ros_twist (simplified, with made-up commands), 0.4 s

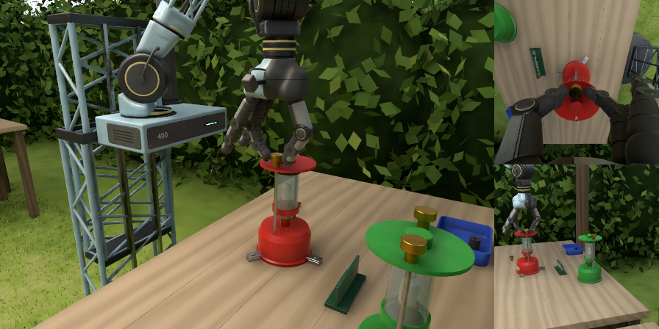R 561 -117 244, 0 1 -100, -100 8 0, 27, tips 0 -26 176, 30 104 173, 0 24 178, -30 107 171. Camera 875 -686 426, -53 79 -31, 83 56 0

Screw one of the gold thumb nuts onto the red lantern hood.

twist: {linear: {x: 0.001, y: 0.000, z: 0.006}, angular: {x: 0.00, y: 0.00, z: 0.31}}
gripper: {position: 0.036}
thumb: {thumb_x: 0.000, thumb_y: -0.004, thumb_z: 0.000}
index: {index_x: 0.000, index_y: 0.032, index_z: -0.024}
middle: {middle_x: 0.000, middle_y: 0.004, middle_z: 0.000}
ring: {ring_x: 0.000, ring_y: 0.018, ring_z: -0.015}
